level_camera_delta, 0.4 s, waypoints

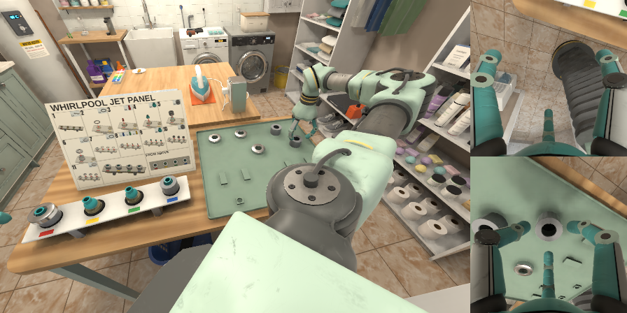R 271 490 627, 0 100 0, 17 0 -98, 63, tips 0 -39 146, 34 20 147, -34 19 146. L -441 296 75, 0 100 0, 51 0 86, 142, tips 0 82 147, 71 -41 147, -71 -41 147. Base. Head -59 45. Camera 557, 0 71 71, 100 0 0

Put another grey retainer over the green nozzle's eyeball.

R500535500500500500490t500504500i496497500m504498500 L500500500500500500500 B500500500
